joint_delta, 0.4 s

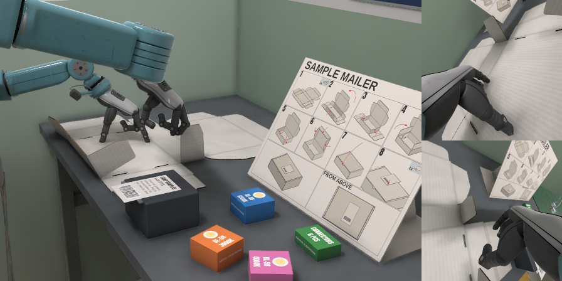R joints 78 12 -88 82 53 -105 128, 505 -80 96, -13 13 -98, 48 -86 -18, 25, tips 16 19 107, 16 74 108, 6 44 75. L joints 29 18 -26 90 33 -65 -13, 526 137 12, 0 0 -100, -79 61 0, 73, tips 15 13 123, 15 -107 123, 6 -43 75. Torso joints 289. Base. Camera -133 -1095 533, 57 74 -36, 79 -61 0

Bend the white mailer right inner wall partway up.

R532609385608571517556501t500500500i500500499m500500500 L490497498471503533483485t501480505i499503500m500500500 B500500500
